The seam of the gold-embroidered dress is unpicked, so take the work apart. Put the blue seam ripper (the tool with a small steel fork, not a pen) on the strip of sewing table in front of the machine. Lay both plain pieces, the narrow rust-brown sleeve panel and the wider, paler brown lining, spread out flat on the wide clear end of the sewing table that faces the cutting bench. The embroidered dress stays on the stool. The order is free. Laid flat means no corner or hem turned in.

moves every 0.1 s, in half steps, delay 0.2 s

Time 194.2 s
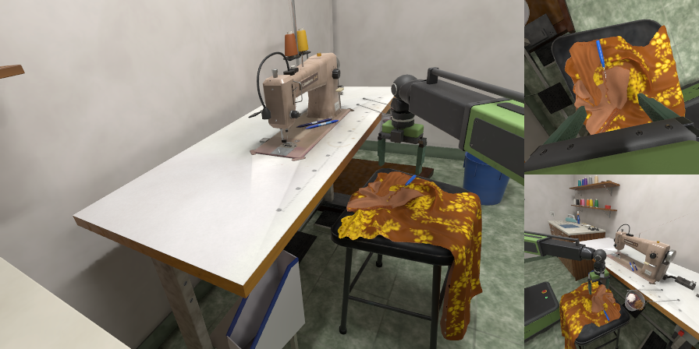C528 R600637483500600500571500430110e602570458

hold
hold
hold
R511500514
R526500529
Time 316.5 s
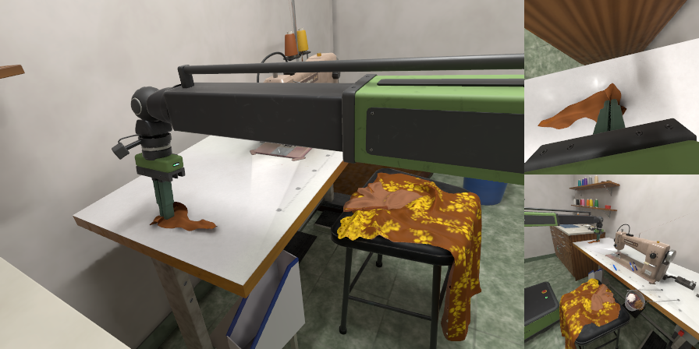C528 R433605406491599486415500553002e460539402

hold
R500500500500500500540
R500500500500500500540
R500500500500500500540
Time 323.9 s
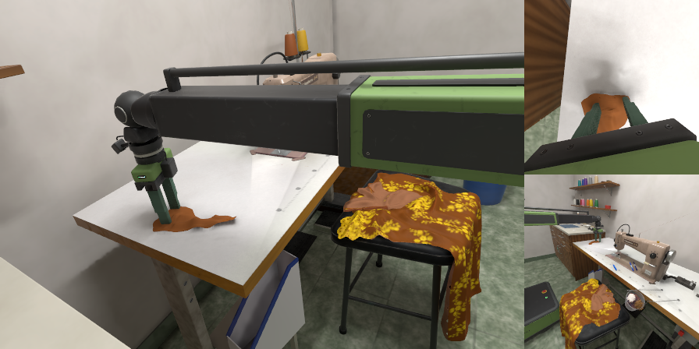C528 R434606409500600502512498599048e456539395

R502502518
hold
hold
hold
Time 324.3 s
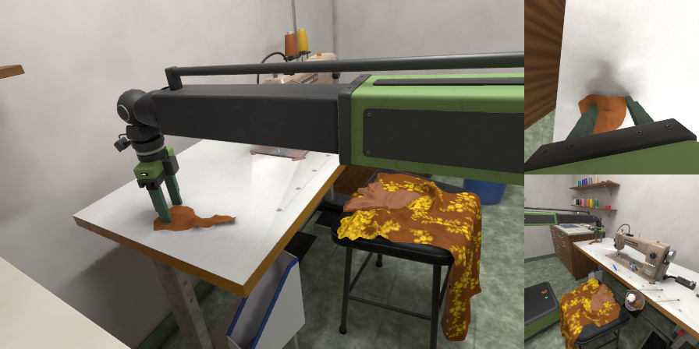C528 R435606411500600502512498599060e456539397

hold
R499496506
R499482504e499482496
R499464504e499464496
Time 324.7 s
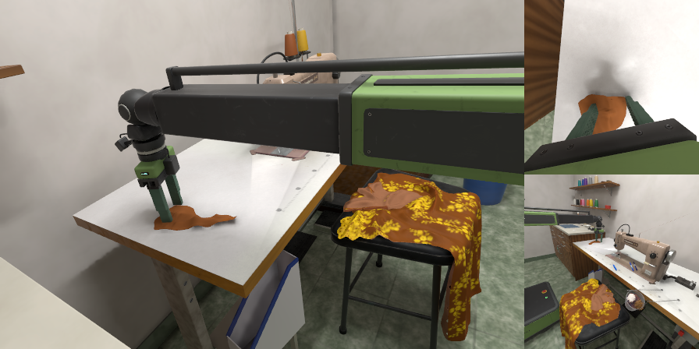C528 R435606411500600501512499599060e456539398

R500448500e499450496
R500448500e500448498
R500458500e500458500
hold
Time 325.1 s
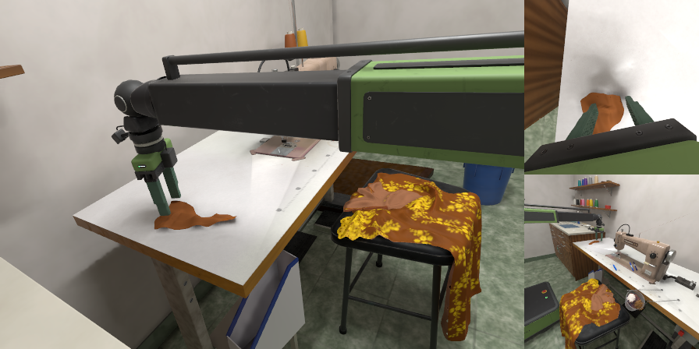C528 R435600412500600503512497599060e456534397

hold
hold
hold
R511500502500502500500
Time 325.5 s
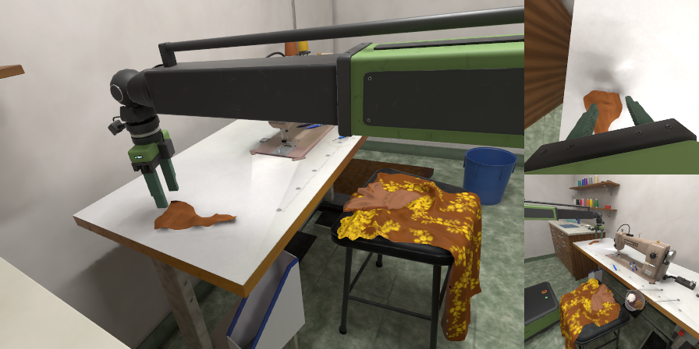C528 R435596412500600503512497599060e456529397

R528500507500506500497
R558500513500512500500
R585500517498520500500
R611500522498526500500
R626500526498530500500
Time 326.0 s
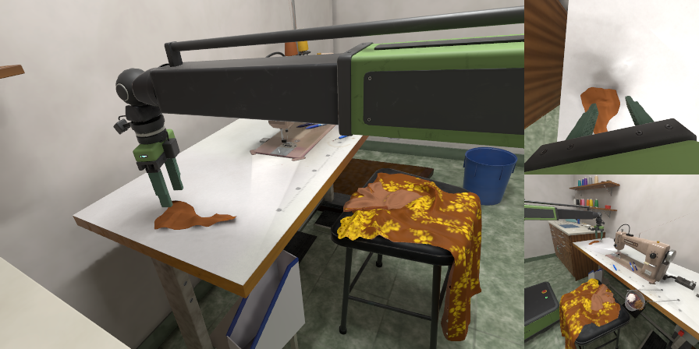C528 R439596413500600503515497599060e460529398

R634500528498530500500
R637500529500532500493
R639500529500532498500
R639500529498532498500
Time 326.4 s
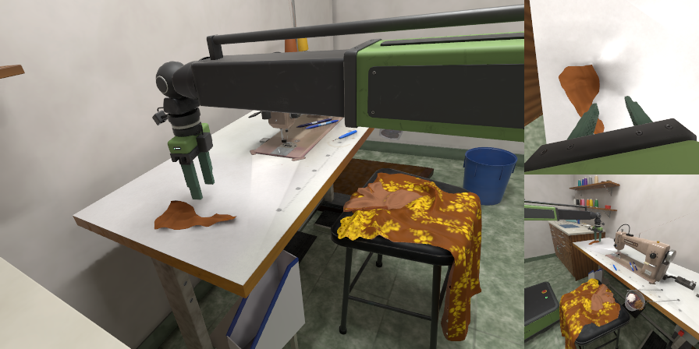C528 R461596418500600502533499594051e484529402

R639500529498532498500
R639500529498532500496
R637500529500532500500
R637500529500532498497
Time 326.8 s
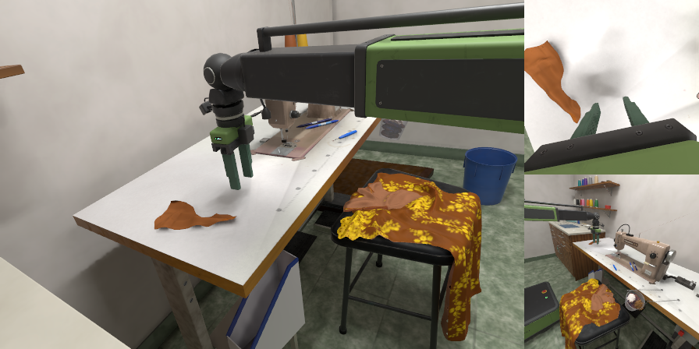C528 R485596423500600501550500586046e506529405

R635500532500532498500
R636500536498532498500
R633500542498532498500
R632500547500532498496
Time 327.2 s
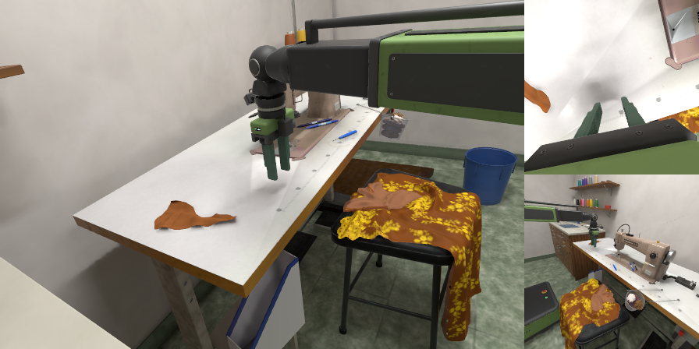C528 R505596427500600500564500577043e522529408

R629500551500532498500
R630500555502532498500
R630500557502532500500
R630500555502532500497
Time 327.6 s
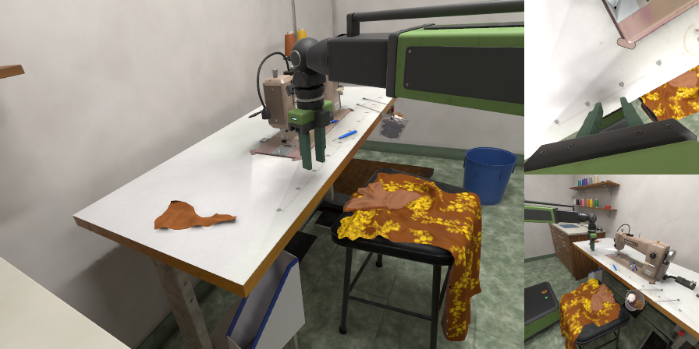C528 R531596436500600499579501562039e546529416

R630500555500532498500
R630500555500532498500
R628500560500534498500
R625500562502534498500
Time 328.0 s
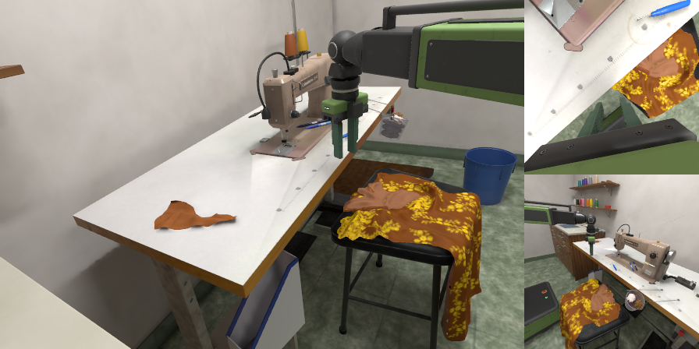C528 R553596445499600500589501546036e565529424

R620500569502534498500
R617500576502534498500
R614500581500534500500
R613500583500534500500
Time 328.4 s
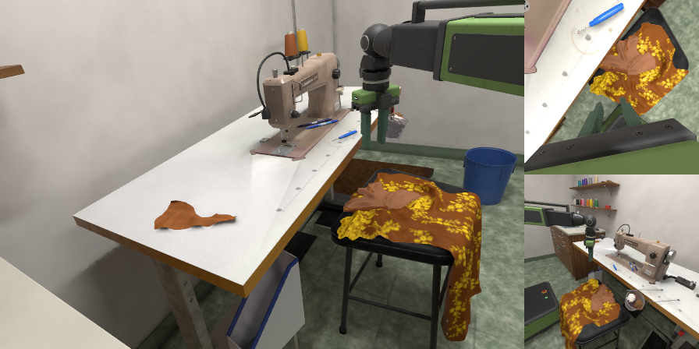C528 R574596456500600500596500527036e582529434

R613500585500534500500
R611500586502534498500
R606500581502532498500
R594500573502530498500
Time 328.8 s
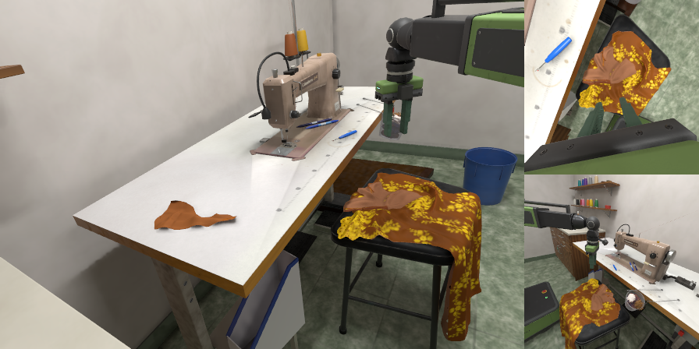C528 R593596470499600499600501507036e599529448

R572500555502524498500
R548500537500516500500
R526500519
hold
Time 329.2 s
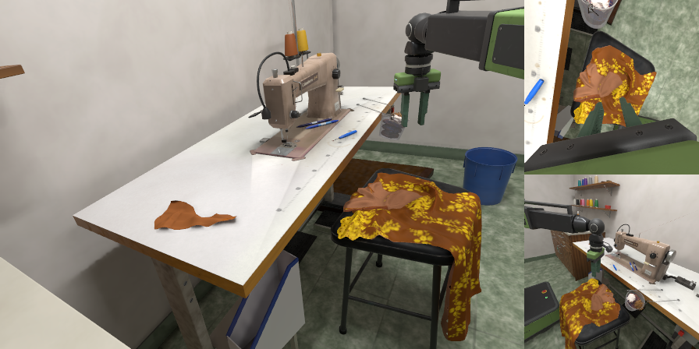C528 R608596482500600500600500490036e610529458

hold
hold
hold
R498506500
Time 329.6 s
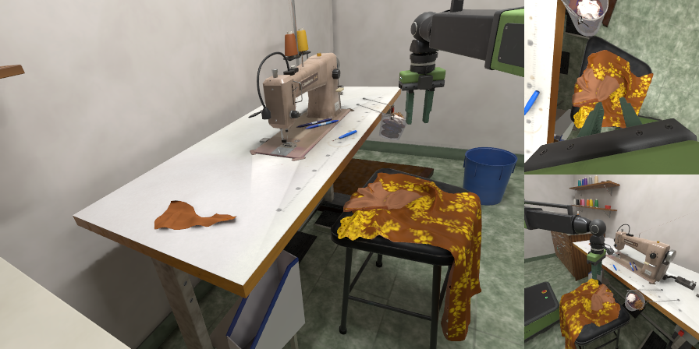C528 R611596483500600499599500488036e611529459

R498514500e498514498
R500526500e498526498
R500538500e498538498
R500550500e498548498
R500560500e498554498
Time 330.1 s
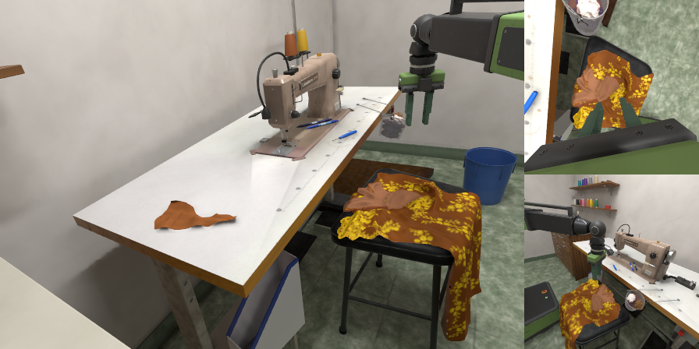C528 R610599483500600500599500488036e611532459

R500570500e498556498
R500570500e498558498
R500572500e498558498
R500570500e498556498
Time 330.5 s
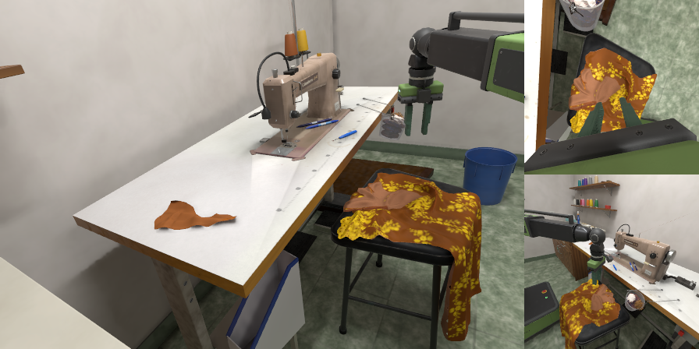C528 R610608483500600500599500488036e611542459

R500570500e498556498
R500572500e498556498
R500572500e498556498
R500572500e498556498
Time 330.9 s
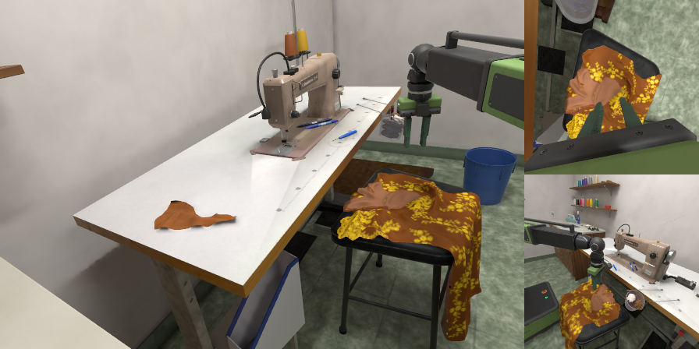C528 R610618483500600500599500488036e611552459

R500570500e498556498
R500570500e498556498
R500570500e498556498
R500570500e498556498
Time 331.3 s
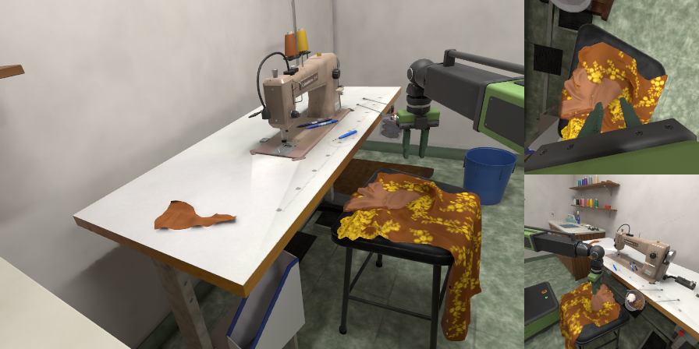C528 R610628483500600500599500488036e611562458

R500572500e498556498
R500570500e498556498
R500570500e498556498
R500570500e498556498
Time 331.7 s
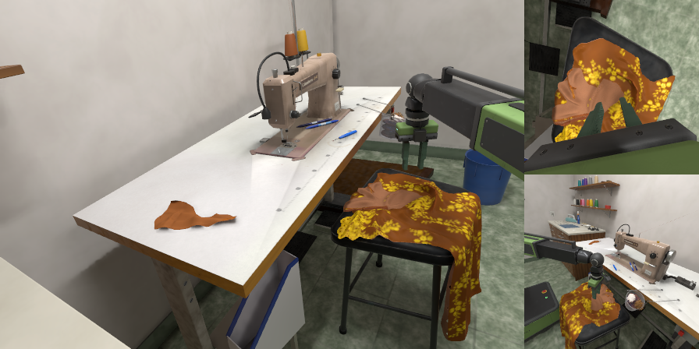C528 R610637483500600500599500488036e611570458

R500570500e498556498
R500566500e498556498
R500560500e498556498
R500550500e498550500
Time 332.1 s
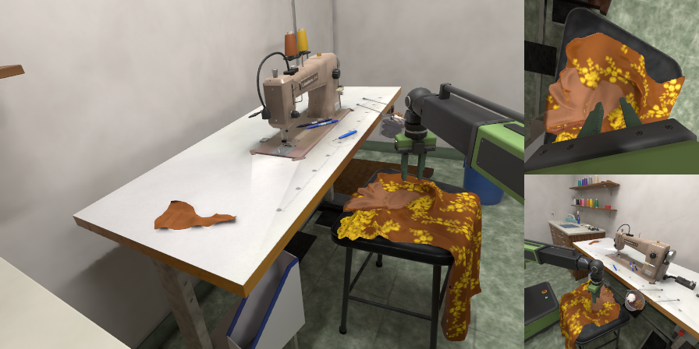C528 R610648483500600500599500488036e611582458

R500534500e498534498
Re498518498
R500506500
hold
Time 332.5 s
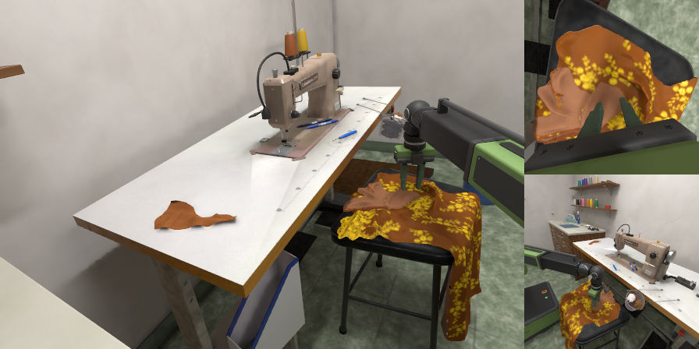C528 R610656483500600500599500488036e611589458

hold
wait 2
R500508502e498508498
R500520502e498520498
R500532500e498532498
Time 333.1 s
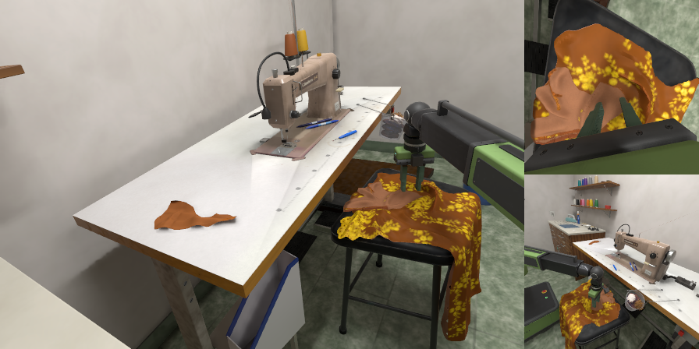C528 R610656483500600500599500488036e611589458

R500530500e498532498
R500520500
hold
hold
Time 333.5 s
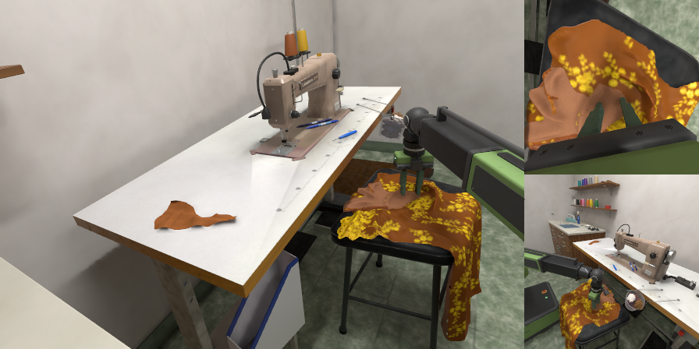C528 R610661483500600500599500488036e611594459

hold
hold
hold
R500502500
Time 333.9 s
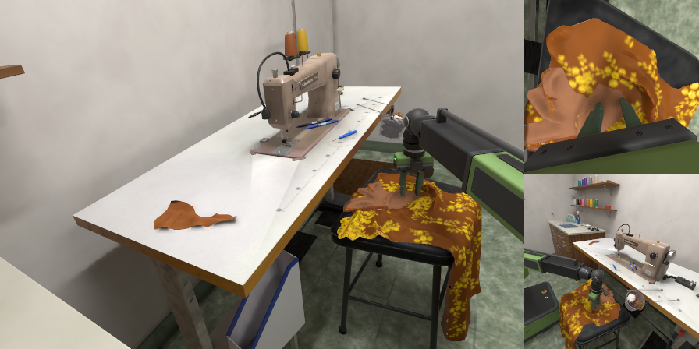C528 R611661483500600500599500488036e611594459

R500506500
R500508500
R500510500500500500497
R500510500
R500512500
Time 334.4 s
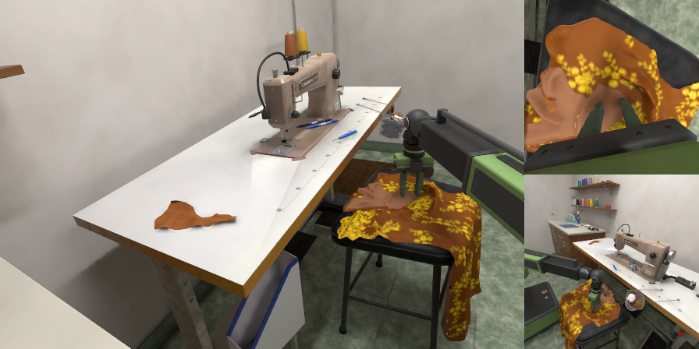C528 R611662483500600500599500488036e611595459

R500510500
R500500500e500500500
hold
hold
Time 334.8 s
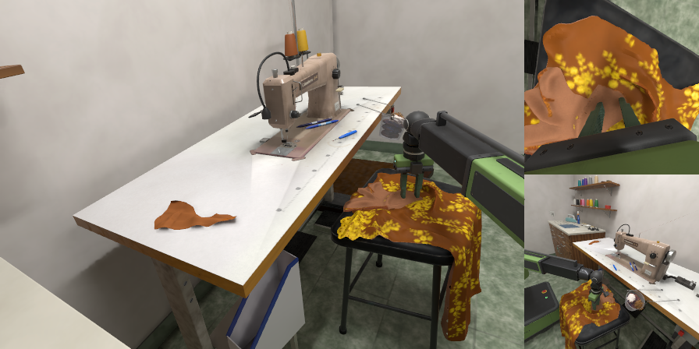C528 R611663483500600500599500488033e611597459

hold
hold
R500500500500500500490
R500500500500500500490
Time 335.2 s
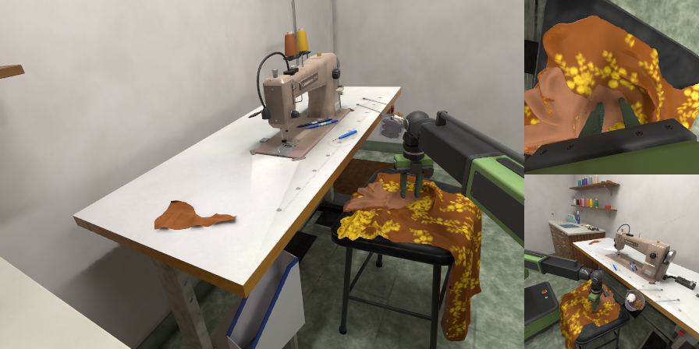C528 R611663483500600500599500488033e611596459

R500500500500500500490
R500500500500500500490
R500500500500500500490
R500500500500500500494
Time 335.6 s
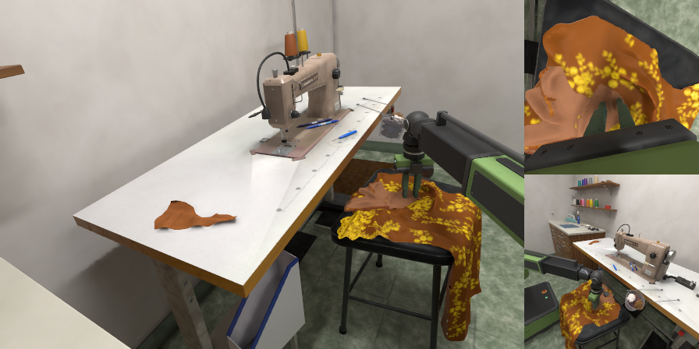C528 R611663483500600500599500488016e611596458

hold
hold
hold
hold
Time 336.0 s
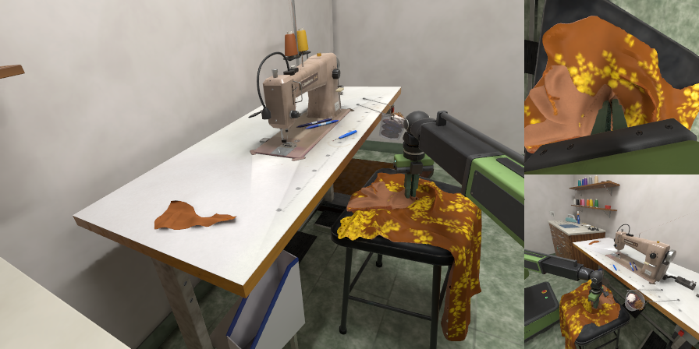C528 R611663483500600500599500488007e611596458

hold
R498494500e500494502
R498490500e500490502
R498490500e500490502
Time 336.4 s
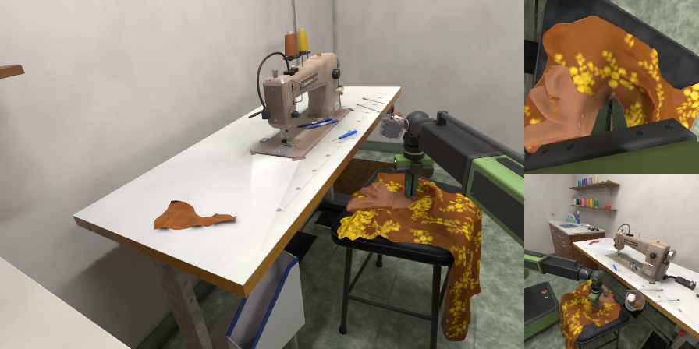C528 R611663483500600500599500488006e611596458

R500494500
hold
hold
R500500500500500500495
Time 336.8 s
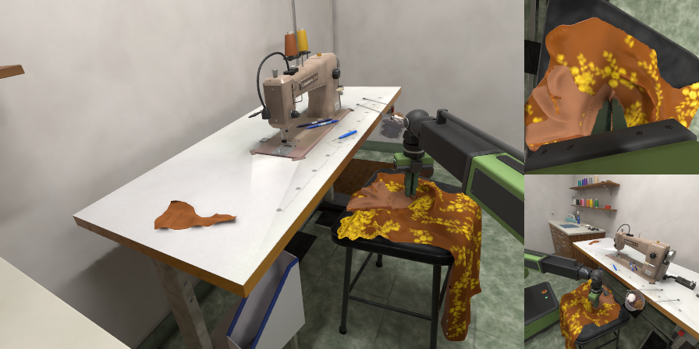C528 R610662483500600500599500488006e611595458

hold
hold
hold
hold
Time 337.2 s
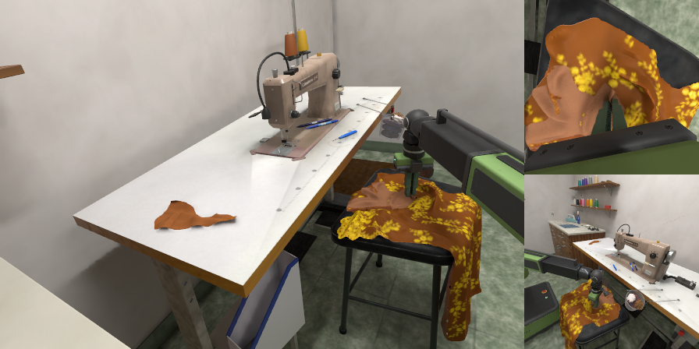C528 R611662483500600500599500488006e611595458

hold
hold
hold
hold
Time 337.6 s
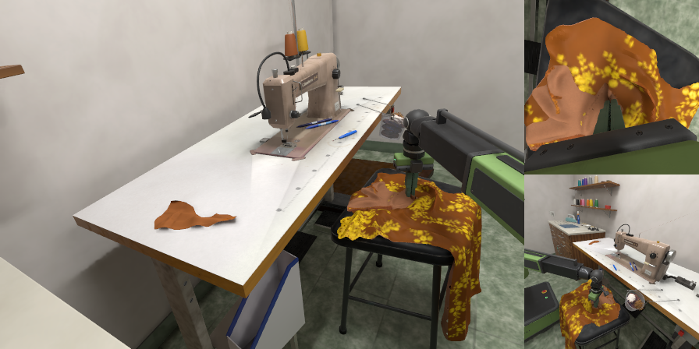C528 R611662483500600500599500488002e611595458

hold
R500496500
R500484500e500484502
R500468500e500468502
R500454500e500454502
R500452500e500452502
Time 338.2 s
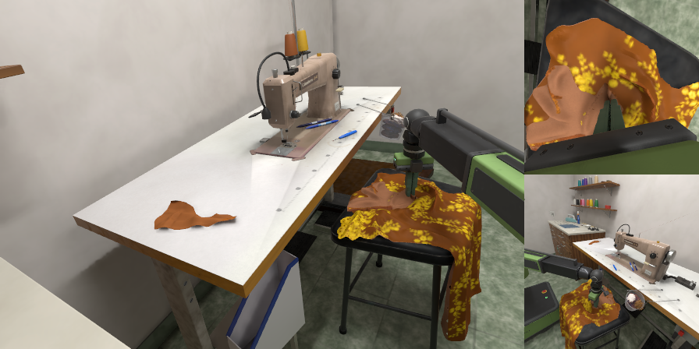C528 R611661483500600500599500488002e611593458

R500462500e500462502
hold
hold
hold
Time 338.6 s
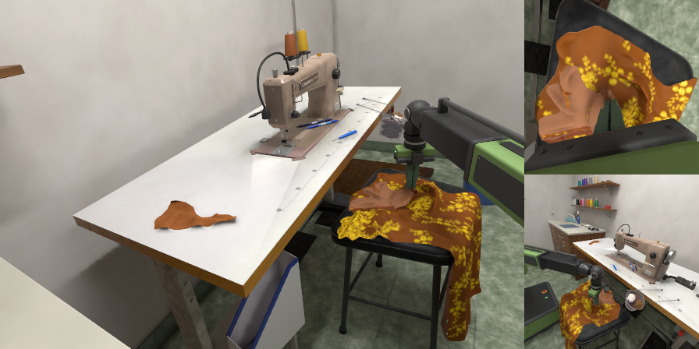C528 R611654483500600500599500488002e611587458

hold
R500498500
R500492500e500492502
R500480500e500480502
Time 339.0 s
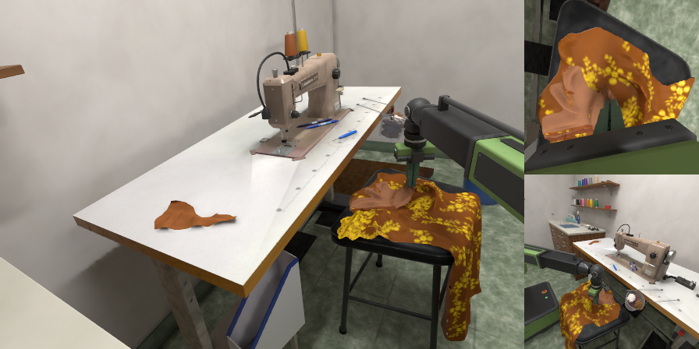C528 R611653483500600500599500488002e611586458

R500466500e500466502
R500454500e500454502
R500442500e500448502
R500432500e500444502
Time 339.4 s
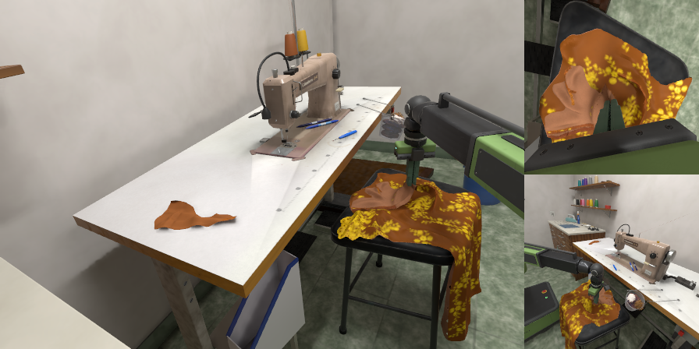C528 R611650483500600500599500488002e611583458

R500430500e500444502
R500428500e500442502
R500430500e500444502
R500428500e500444502
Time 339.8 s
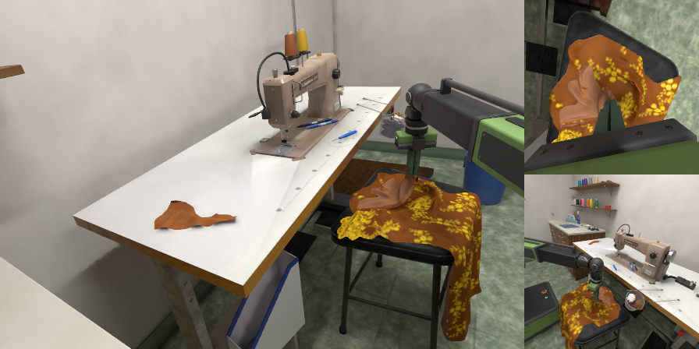C528 R611640483500600500599500488002e611571458

R500428500e500444502
R500430502e500444502
R500430502e500444502
R500428500e500444502
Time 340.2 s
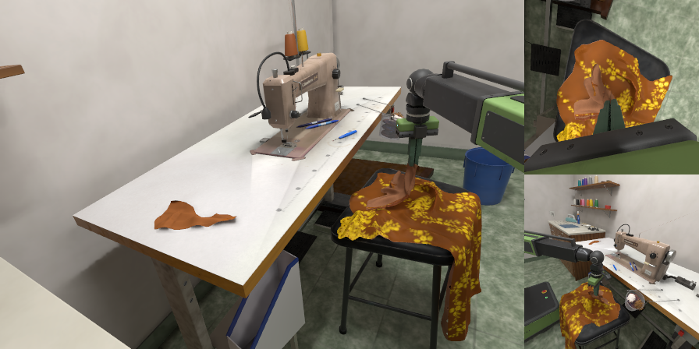C528 R611631483500600500599500488002e611564458

R500430500e500444502
R498428500e500444502
R498428500e500444502
R500430500e500444502
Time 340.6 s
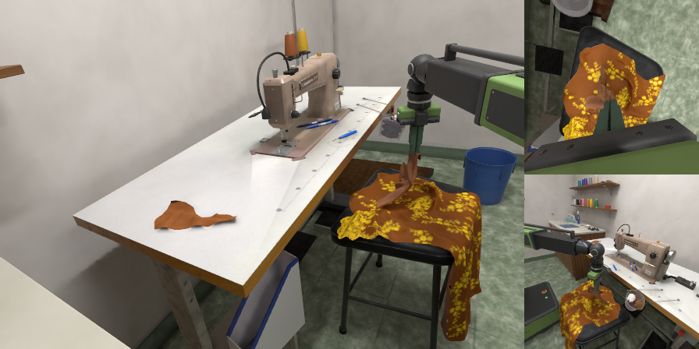C528 R611620483500600500599500488002e611551458

R500430500e500444502
R500430500e500444502
R500432500e500444502
R500440500e500444502
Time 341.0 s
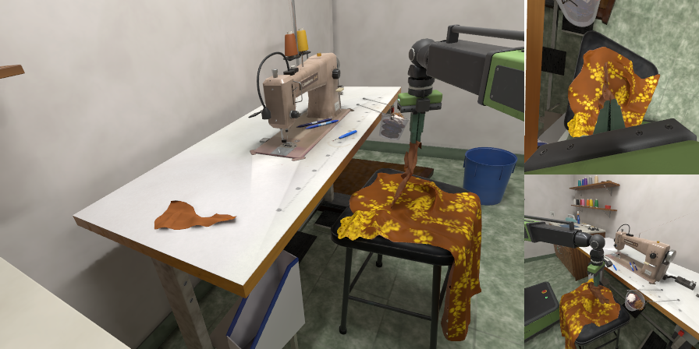C528 R611610483500600500599500488002e611541458

R500450500e500450502
R500466500e500466502
hold
hold
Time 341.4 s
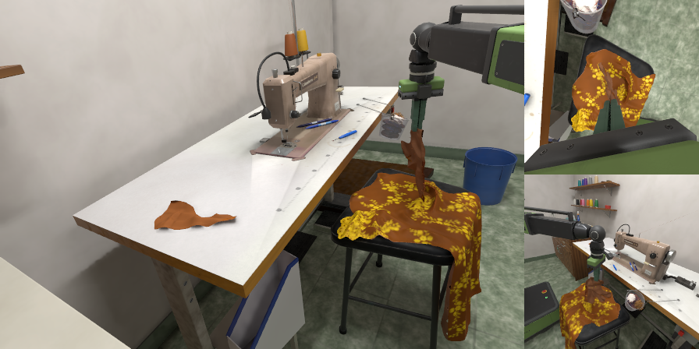C528 R611601483500600500599500488002e611534458

hold
hold
hold
hold
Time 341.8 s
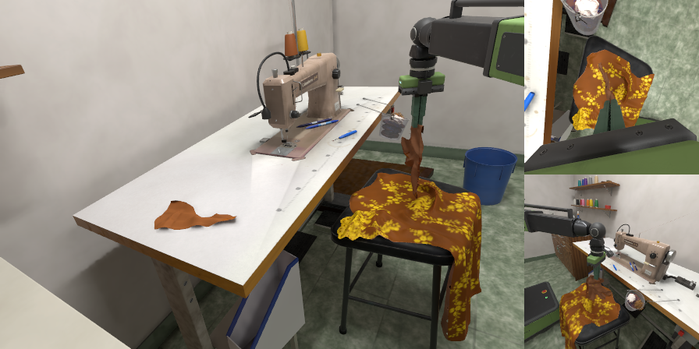C528 R611599483500600500599500488002e611532458

hold
hold
hold
hold
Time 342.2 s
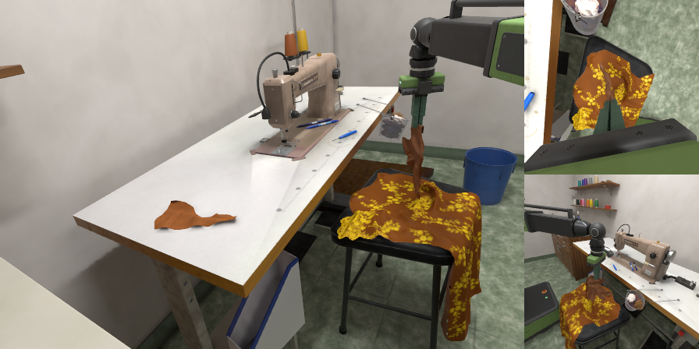C528 R611599483500600500599500488002e611532458

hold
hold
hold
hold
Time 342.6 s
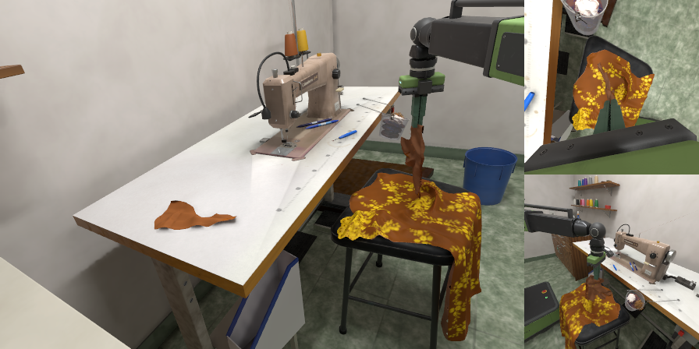C528 R611599483500600500599500488002e611532458

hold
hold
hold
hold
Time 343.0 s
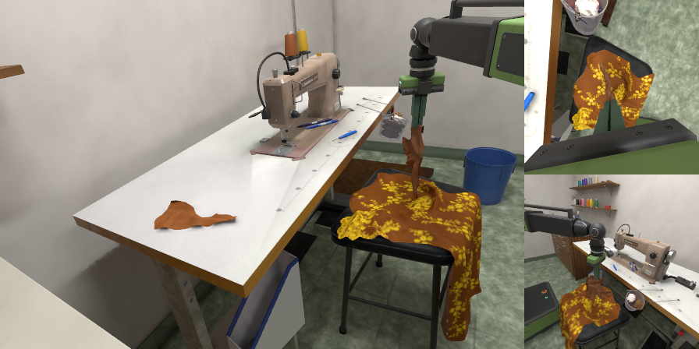C528 R611599483500600500599500488002e611532458

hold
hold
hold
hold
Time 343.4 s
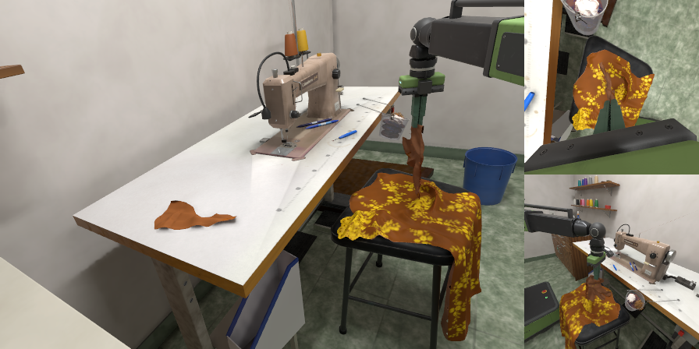C528 R611599483500600500599500488002e611532458

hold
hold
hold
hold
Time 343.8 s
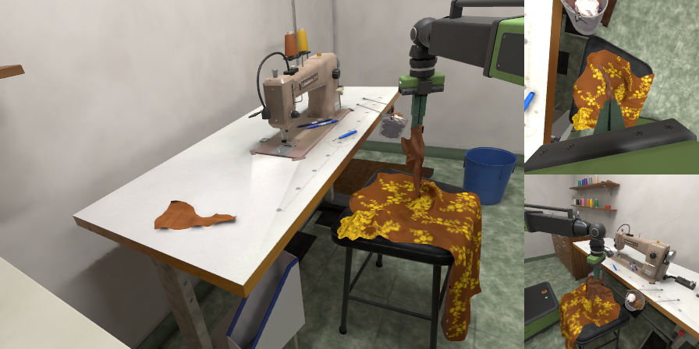C528 R611599483500600500599500488002e611532458

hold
R497500495498494500500
R493498487498488498500
R485498475497476495500
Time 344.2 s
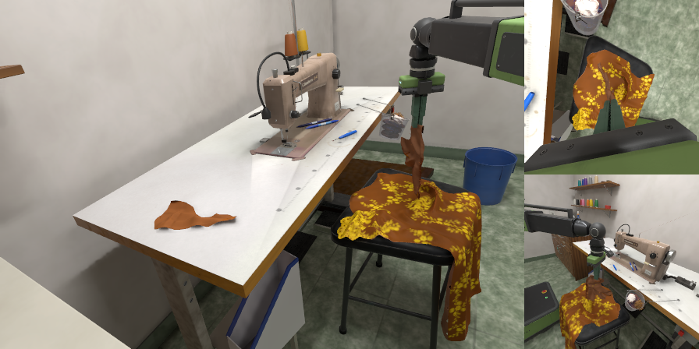C528 R611599483500600500599500488002e611532458

R481498465494466493500
R477500458494458491500
R476500454492456491500
R474498452491456494500
